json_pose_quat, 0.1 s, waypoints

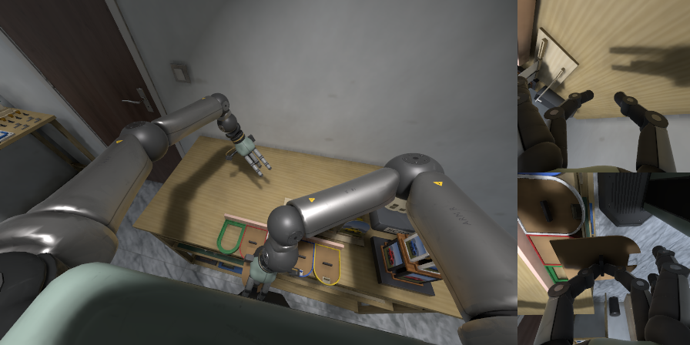R 243 48 120, -1 24 -97, -100 -4 0, 0, tips 0 -12 143, 23 77 145, 0 5 146, -23 77 145. L 666 132 153, -2 -50 -87, 76 56 -34, 30, tips 0 25 145, 23 -103 129, 0 -23 146, -23 -102 129. Base. Head 11 50. Camera 131 16 743, 63 12 -77, 19 -98 0
{"right": {"position": [0.243, 0.048, 0.120], "rotation": [0.085, -0.717, 0.686, 0.088], "gripper": 0.000, "thumb": [0.000, -0.012, 0.143], "index": [0.023, 0.077, 0.145], "middle": [0.000, 0.005, 0.146], "ring": [-0.023, 0.077, 0.145]}, "left": {"position": [0.666, 0.132, 0.153], "rotation": [0.098, 0.404, 0.878, -0.238], "gripper": 0.030, "thumb": [0.000, 0.025, 0.145], "index": [0.023, -0.103, 0.129], "middle": [0.000, -0.023, 0.146], "ring": [-0.023, -0.102, 0.129]}, "base": [0.000, 0.000, 0.000], "head": [0.196, 0.872]}

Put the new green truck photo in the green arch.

{"right": {"rotation": [0.083, -0.717, 0.686, 0.088], "thumb": [0.000, 0.000, 0.138], "index": [0.023, 0.077, 0.146], "middle": [0.000, -0.015, 0.135], "ring": [-0.023, 0.078, 0.145]}, "left": {"position": [0.610, 0.015, 0.148], "rotation": [0.006, 0.294, 0.840, -0.455], "middle": [0.000, -0.024, 0.146]}, "base": [0.000, 0.000, 0.001], "head": [0.190, 0.871]}
